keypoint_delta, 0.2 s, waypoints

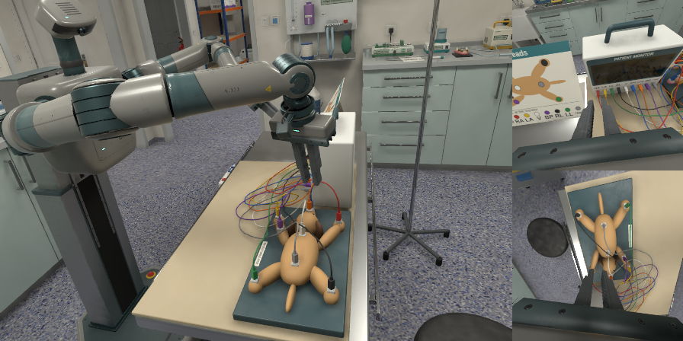R 91 384 707, 15 97 22, -83 0 55, 18. L 70 437 1261, 68 71 -19, -27 0 -96, 18. Base. Camera 641, -4 44 89, 99 10 0

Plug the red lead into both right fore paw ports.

done
